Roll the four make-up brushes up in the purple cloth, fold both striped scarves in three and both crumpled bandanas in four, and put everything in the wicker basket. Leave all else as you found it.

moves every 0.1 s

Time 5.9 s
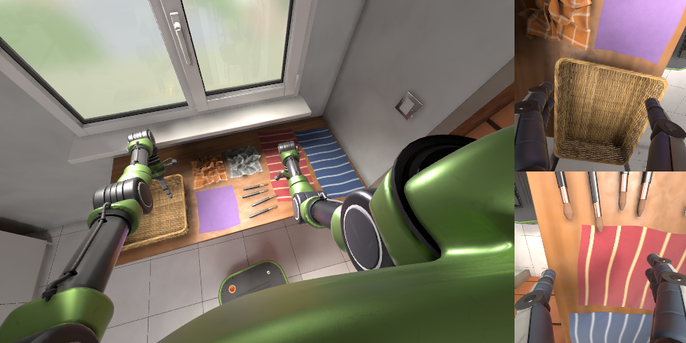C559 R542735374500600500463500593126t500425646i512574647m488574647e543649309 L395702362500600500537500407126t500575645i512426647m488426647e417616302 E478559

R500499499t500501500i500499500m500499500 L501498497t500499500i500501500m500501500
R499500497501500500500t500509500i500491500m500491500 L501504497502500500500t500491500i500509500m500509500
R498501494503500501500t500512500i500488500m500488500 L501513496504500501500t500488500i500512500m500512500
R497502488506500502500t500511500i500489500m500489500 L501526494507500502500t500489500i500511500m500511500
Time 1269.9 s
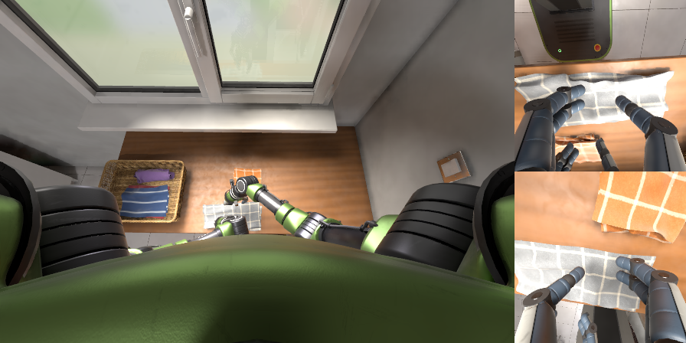C569 R472753308501600498596500527044t500469646i512530646m488530647e544655263 L464754280500600510401498516043t500531645i512471647m488470647e418651239 E500569

R477512477497514500500 L502511498499497500500
R483509482498510500500 L502508498500498500500
R490505490499506500500 L502505499
L501502499500499500500
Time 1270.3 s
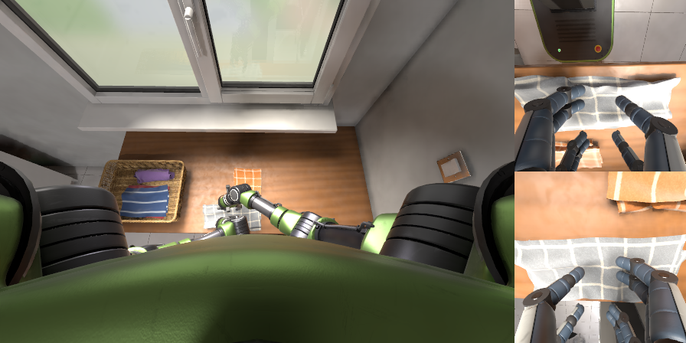C569 R465757302501600495599500513044t500469646i512530646m488530647e541655264 L465757280500600509401498513043t500531645i512471647m488470647e420652241 E500569

hold
hold
R501502498500499501500t500498500i500502500m500503500 L502502499500499500500t500503500i500497500m500497500
R501505498500498501500 L503504500
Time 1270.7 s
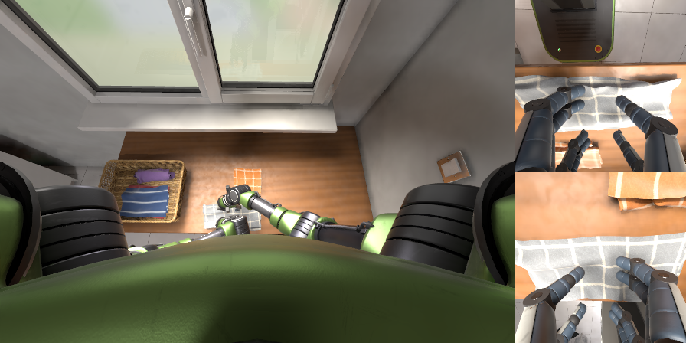C569 R465757302500600495599500512045t500468646i512530646m488530647e541655264 L465757280500600509401498512044t500531645i512470647m488470647e420652240 E500569

R501509499499497501500m500502500 L504508500501497499500
R501511499499495500500 L505510501501496499500
R502513499499494500500 L506513501501495499500
R502514499499494500500 L506513502501495500500
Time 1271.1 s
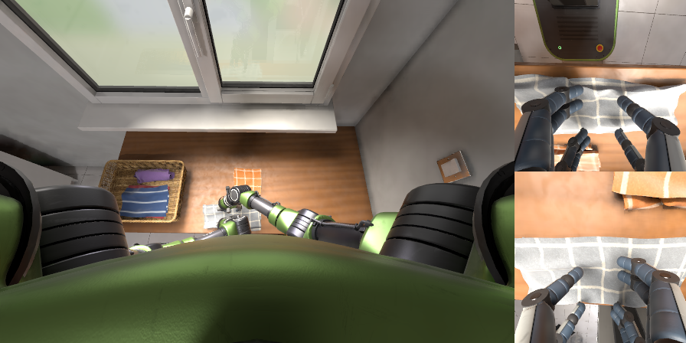C568 R465760301500600494599501516048t500467646i512532646m488532647e538654266 L466760280500600510400499509048t500533645i512468647m488468647e423653242 E500569

R502512498499495501500 L505511501501496500500
R501508499 L505508501
R502505499500498500500 L503505499500498500500
R501502499 L502502499
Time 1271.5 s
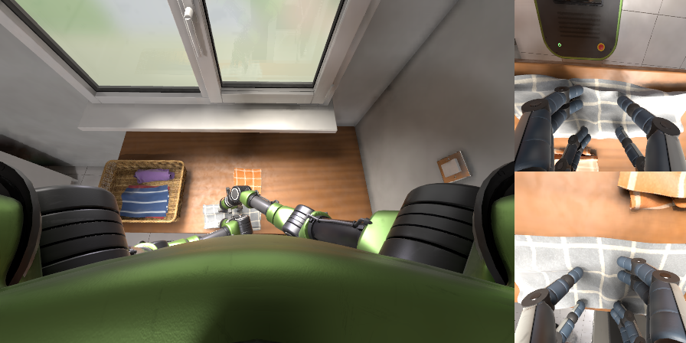C569 R466764301500600493598502522048t500467646i512532646m488532647e535653269 L468764281500599511400499504048t500533645i512468647m488468647e426654243 E500569

hold
hold
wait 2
R500501499 L500501500i500499499
R500503499 L500502500
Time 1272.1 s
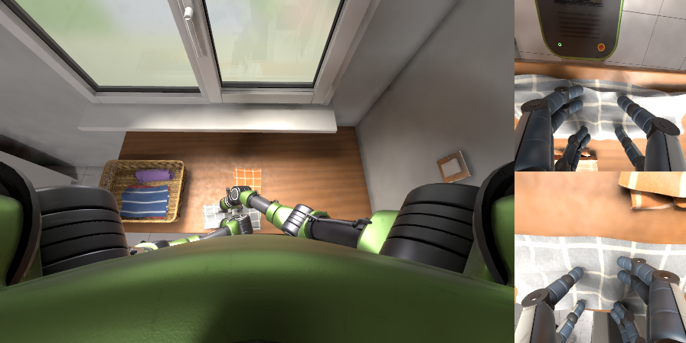C569 R466765301500600493597501522048t500467646i512532646m488532647e535653269 L468764281500599510400499503049t500533645i512468646m488468647e427654244 E500569

R500504499 L500503500
R501504499 L501503499
R501503499 L501502499
R501503499 L501502499i500500501
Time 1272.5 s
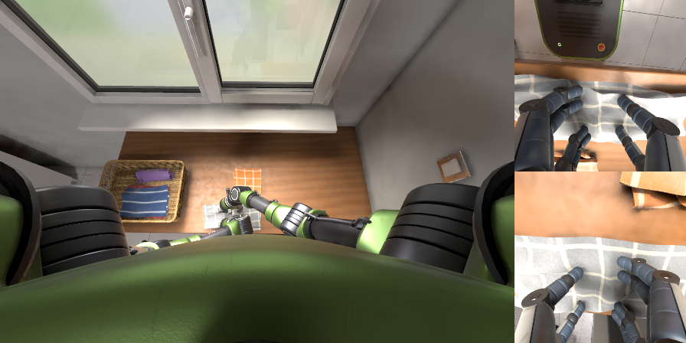C569 R466766301500600493597501522048t500467646i512532646m488532647e533652270 L468765281500599510400499503049t500533645i512467646m488468647e427654244 E500569

R501504499 L500502500
Ri500501501 L500502500
R501502499 L500502500
L500502500
hold
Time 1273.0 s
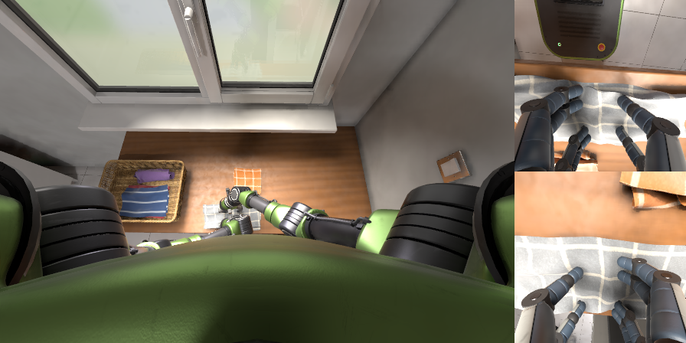C568 R465766301501600494598501522048t500467646i512532646m488532647e532652271 L468766281500599510400500503049t500533645i512468646m488468647e428654245 E500569

hold
Ri500501502
R501501499t500505500i500496501m500495500 Lt500495500i500505500m500505500
hold
Rt500506500i500496501m500495500 Lt500495500m500505500
Rt500506500i500496501m500495500 L499502500t500495500i500505500m500505500
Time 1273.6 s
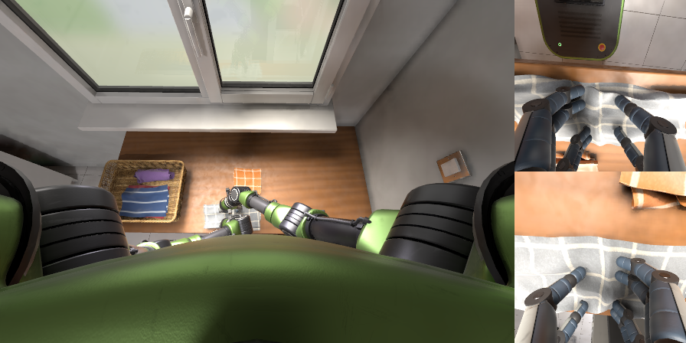C568 R465766301501600494598501522041t500471646i512530646m488528647e533652270 L468766281500599510400500503041t500529645i512470646m488472647e428654244 E500569

Rt500506500i500496501m500495500 Lt500495500m500505500
R501501499t500506500i500495501m500495500 L499502499t500495500i500504500m500505500
Rt500506500i500495500m500495500 Lt500495500i500504501m500505500
Rt500506500i500495500m500495500 L499502499t500495500m500505500
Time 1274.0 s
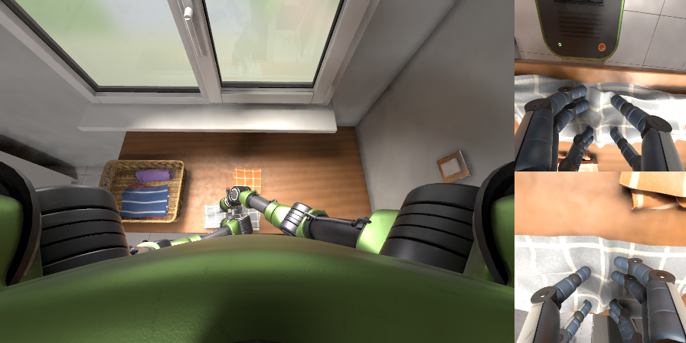C568 R465766301501600494598501522030t500478646i512528647m488523647e533652270 L468766281500599510400500503032t500524645i512473646m488477647e428654244 E500569

Rt500506500i500495500m500495500 Lt500495500i500504501m500505500
Rt500506500m500495500 Lt500495500i500504500m500505500
Rt500506500i500496501m500495500 Lt500495500i500504500m500505500
R500502499t500506500i500496501m500495500 Lt500495500i500504500m500505500
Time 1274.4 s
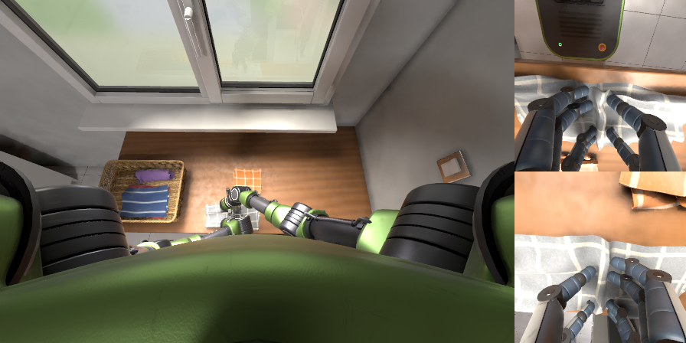C568 R465766301500600493598501522017t500486646i512523646m488516647e533652270 L468766281500599510400500503020t500517645i512476646m488483647e428654244 E500569

Rt500506500i500496501m500494500 Lt500495500i500504501m500505500
Rt500506500i500495501m500494500 Lt500495500m500505500
Rt500506500m500494500 Lt500495500i500504501m500505500
Rt500506499i500495500m500494499 Lt500495500i500504500m500505500
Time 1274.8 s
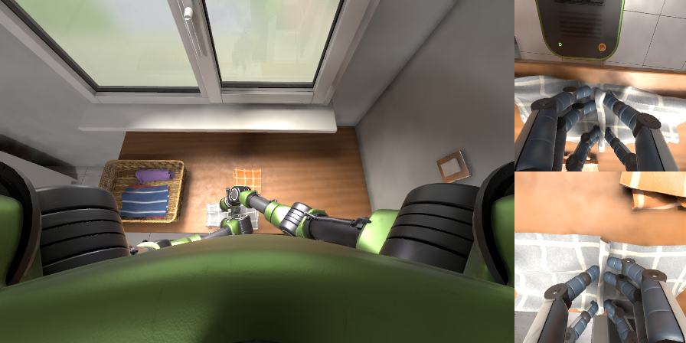C568 R465766301500600494598501522004t500493646i512518646m488510647e532652270 L468766281500599510400500503011t500512646i512479646m488489647e428654244 E500569

R501501498t500506499i500495500m500494499 Lt500495500i500505500m500505500
Rt500502499m500493499 Lt500494500m500506500
R501502499i500496500 Lt500493499i500504500m500506499
R501502499i500495500m500498498 Lt500495499i500504500m500507499
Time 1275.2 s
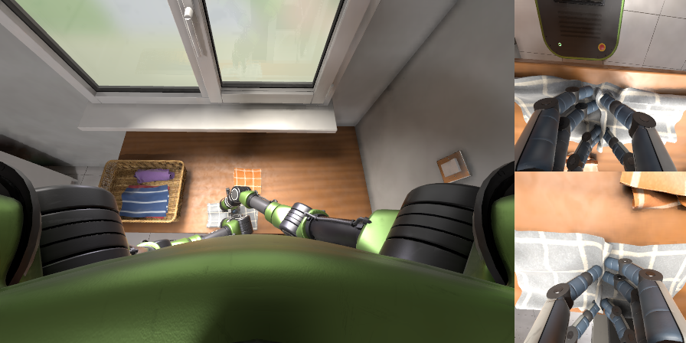C568 R465766301500600493598501522001t500494646i512514646m488509648e533652270 L468766281500599510400500503004t500508647i512482646m488493648e428654244 E500569

Lt500499499i500504500m500507499
Ri500495500 Li500504500m500505499
Ri500500501m500497499 Li500504500m500502498
Rt500509496i500495498m500491497 Li500504500
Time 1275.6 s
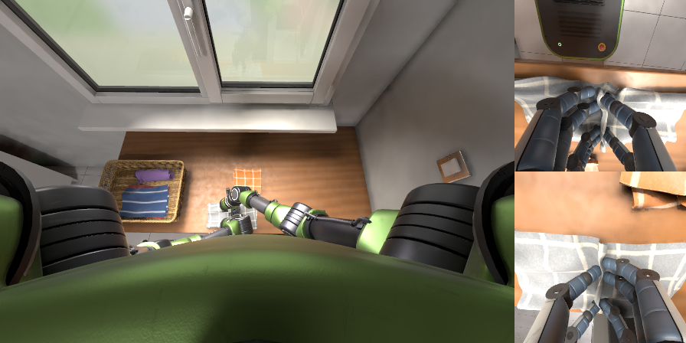C568 R465766301500600493598501522000t500494646i512512646m488510647e533652270 L468766281500599510400500503002t500509646i512484646m488495648e428654245 E500569

Rt500517491i500489495m500485494 Li500504500
Rt500521487i500485493m500481491
Rt500521488 Lt500494497i500502499m500505498
Lt500486493i500508497m500511495
Lt500479489i500513495m500517492
Lt500479488i500514494m500518491
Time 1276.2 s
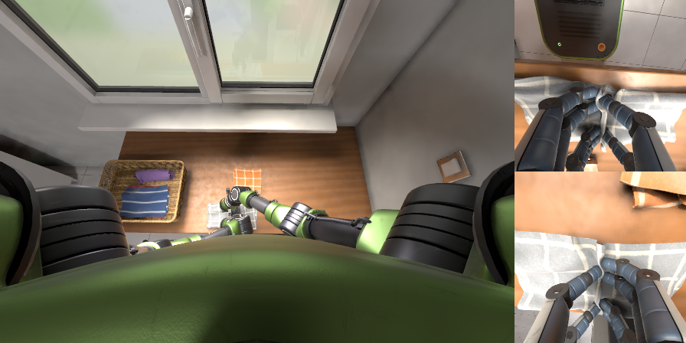C568 R465766301500600493598501522000t500495645i512511645m488509647e533652270 L468766281500599510400499503000t500506645i512488645m488494647e428654244 E500569

R501502499 L500502499t500480489i500513495
hold
hold
L499502499
hold
L499503499
hold
L500502499
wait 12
R501500500 L499500499
R501496500 L499497499500501499500
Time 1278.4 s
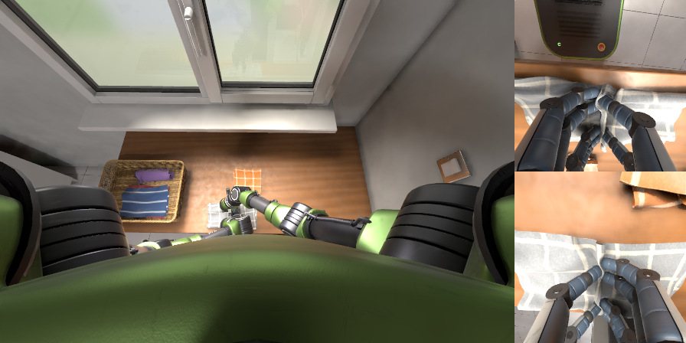C568 R466766301500600493598501522000t500495645i512511645m488509647e533652270 L468766281500599511400499503000t500505644i512490645m488494647e428654245 E500569

R500491500 L499492499
R500486500500501499500 L499487499501501499500
R500482500 L499483499501501499500
R500481500500502498500 L499481498501502498500
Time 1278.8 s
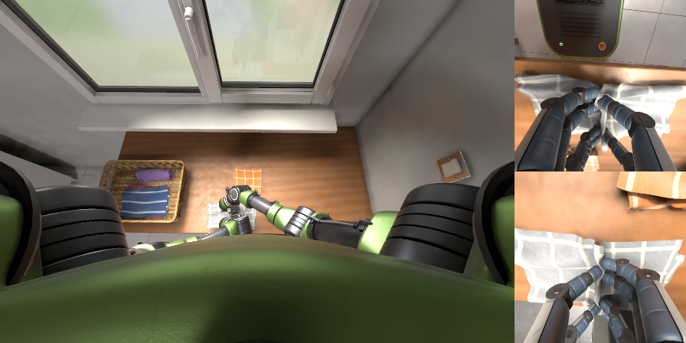C569 R466762301501600493598501521000t500495645i512511645m488509647e536653267 L467762281501599511400501505000t500505644i512491644m488494647e425654242 E500569

R500480500500502498500 L499481499
R500480500500503497500 L499481499500503498500
R500480501 L498481500500503498500
R500480501500502497500 L498480500501503498500
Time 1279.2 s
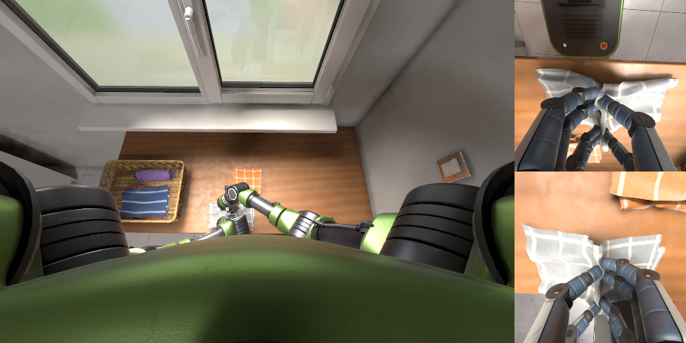C569 R466755301504600493598498519000t500495645i512511645m488509647e540654264 L467755281504599511400503508000t500505644i512491644m488494647e420652240 E500569

R500480501500502497500 L498481500501502498500
R500482500500502497500 L499482500501502498500
R501485500500502498500 L499485500
R500489500 L499489500
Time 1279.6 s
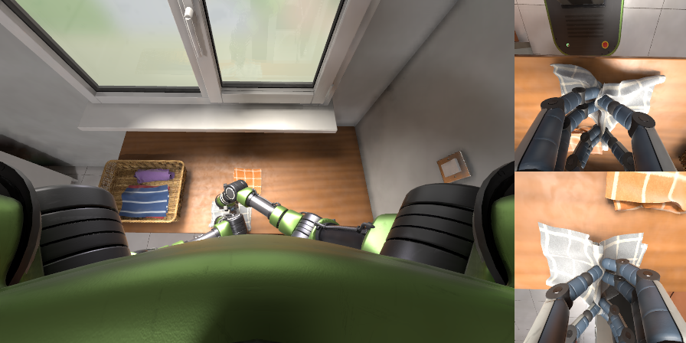C569 R466750301506600493598495517000t500495645i512511645m488509647e542655263 L466750282507599512401505510000t500505644i512491644m488494647e416650237 E500569

R500493500 L500493500
L500497499
hold
hold
hold
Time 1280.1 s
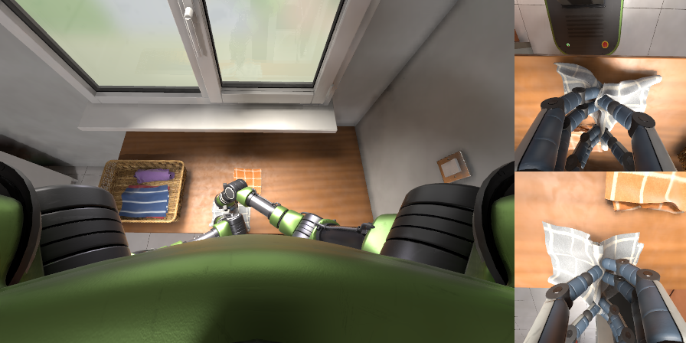C569 R465748301507599492599495516000t500495645i512511645m488508647e542655262 L466748282507599512401505510000t500505644i512491644m488494647e415650236 E500569

R501496500501501500500 L501496499500501499500
R501491500501501499500 L501491500
R500484500 L500484500501501499500
R500479501500501499500 L499479501501501499500
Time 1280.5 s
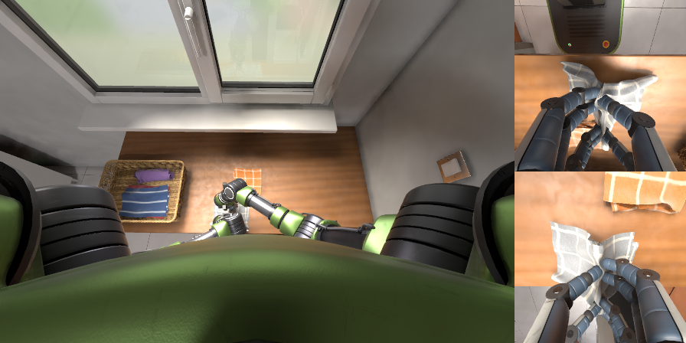C569 R465745302507599493599494515000t500495645i512511645m488509647e543655262 L466745282508599512401507511000t500505644i512491644m488494647e414649235 E500569

R500475501500502498500 L498475501501502499500
R499473502501502498500 L497473502501502499500
R498472503501502498500 L497472503502502498500
R498472503501501498500 L496473503
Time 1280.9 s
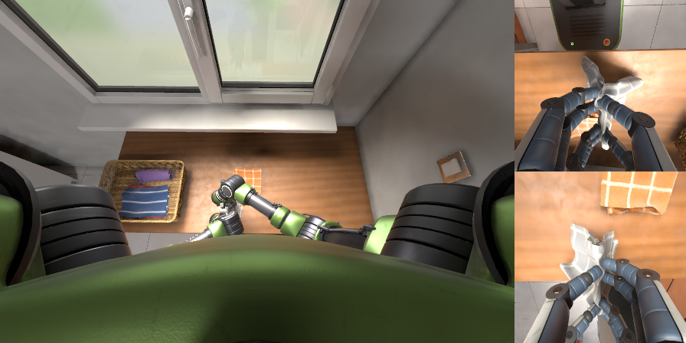C568 R465736303509599494599492513000t500495645i512511645m488508647e545656260 L465736283510599513401508514000t500505644i512491644m488494647e410647232 E500569

R496472503500501498500 L495473503
R494473504501501498500 L493473504501500499500
R491473504501500498500 L492473505501500498500
R490474505501500498500 L490474505501500498500
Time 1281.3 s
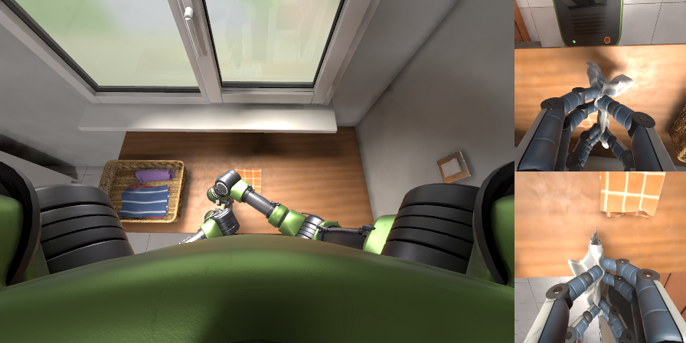C569 R463726304512599495599489512000t500495645i512511645m488508647e544655261 L462726285512598514402510514000t500505644i512491644m488494647e407644226 E500569

R488474505501500498500 L488474505501500498500
R487474505 L487475505
R486475505 L486475504501500499500
R486475504500500499500 L486476504
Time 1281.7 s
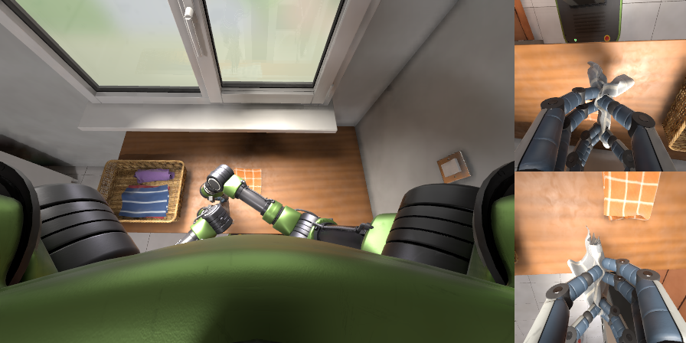C568 R458718306513599495599488512000t500495645i512511645m488508647e541655263 L458718287514598515402512514000t500505644i512491644m488494647e408641218 E500569

R485476504 L486476504
R485476504 L485477503
R484477503 L484477503
R483478503 L483478503
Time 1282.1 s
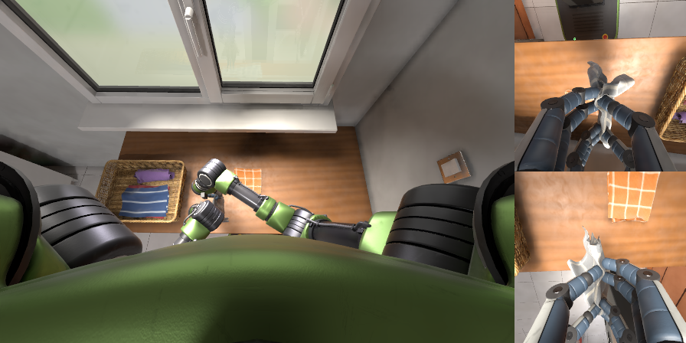C568 R453711307514599495598487512000t500495645i512511645m488508647e536653266 L453711288514598515402512514000t500505644i512491644m488494647e412639209 E500569

R482479503 L482479503501500500500
R483481503501500500500 L483481502
R486484502 L486484501
R490488501 L490489501
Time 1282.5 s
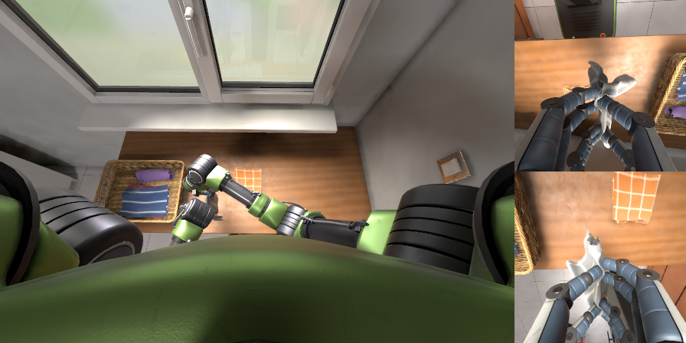C568 R446704309514599496598487512000t500495645i512511645m488508647e530652268 L447704289515598516402512514000t500505644i512491644m488494647e420636201 E500569

L494493500
hold
hold
hold
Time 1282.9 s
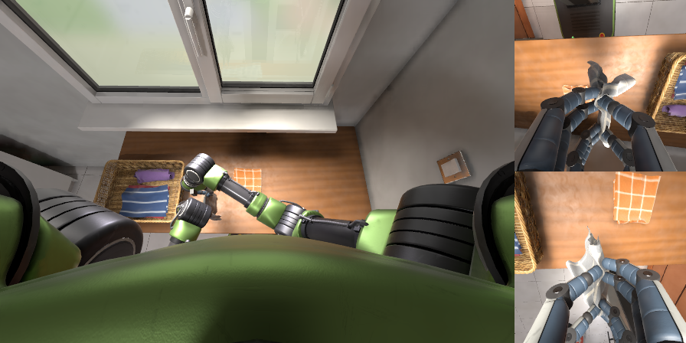C568 R445703309514599496598487512000t500495645i512511645m488508647e529651269 L445703289514598516402512514000t500505644i512491644m488494647e423636198 E500569

hold
hold
hold
hold
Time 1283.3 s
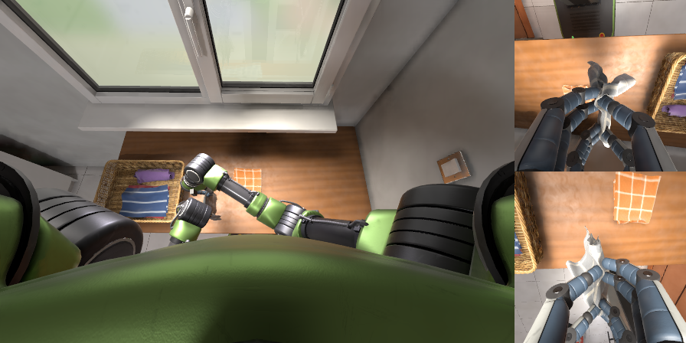C568 R445703309514599496598487512000t500495645i512511645m488508647e529651269 L445703289514598516402512514000t500505644i512491644m488494647e423636198 E500569

R501499500
hold
hold
hold
hold
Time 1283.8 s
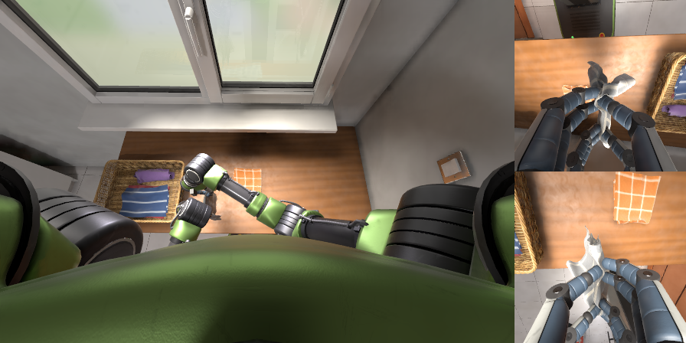C568 R445703309514599496598487512000t500495645i512511645m488508647e529651269 L445703289514598516402512514000t500505644i512491644m488494647e423636198 E500569

hold
B500501500
B501507500
B502514500
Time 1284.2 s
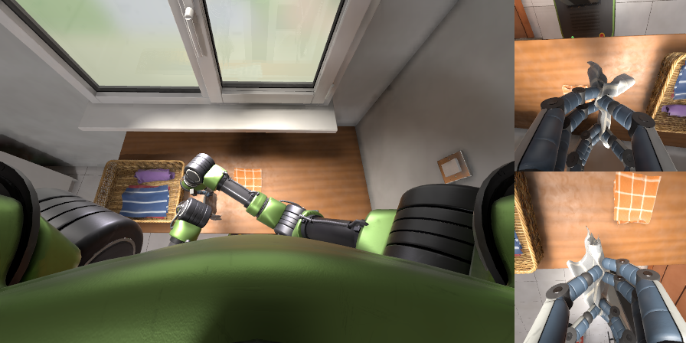C568 R445702309514599496598487512000t500495645i512511645m488508647e528651269 L445703289514598516402512514000t500505644i512491644m488494647e422636199 E500569

B504522500
B505530500
B506537500
B507543500
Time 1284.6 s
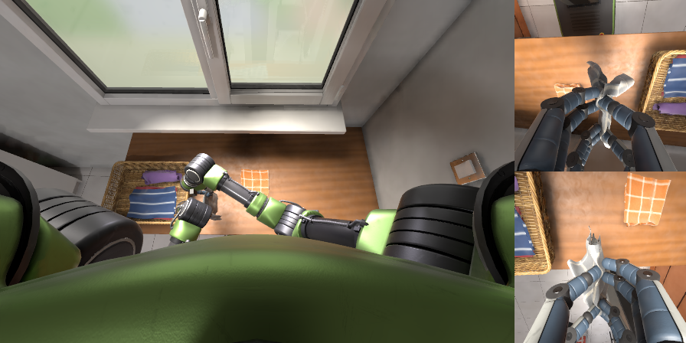C568 R445702309514599496598487512000t500495645i512511645m488508647e528651269 L445703289514598516402512514000t500505644i512491644m488494647e422636199 E500569

B508548500
B508552500
B509555500
B509558500
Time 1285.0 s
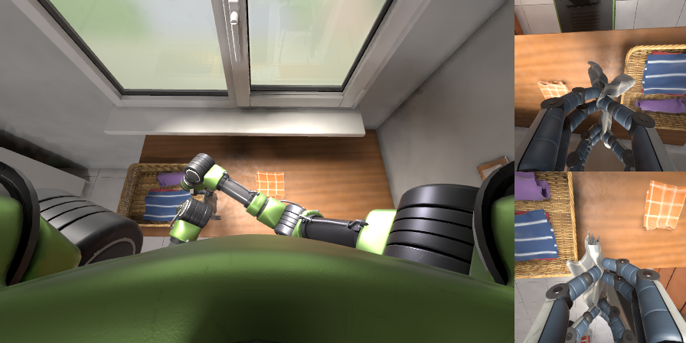C568 R445703309514599496598487512000t500495645i512511645m488508647e525651269 L445703289514598516402512514000t500505644i512491644m488494647e420636199 E500569

B509560500
B509560500
B510559500
B510558500
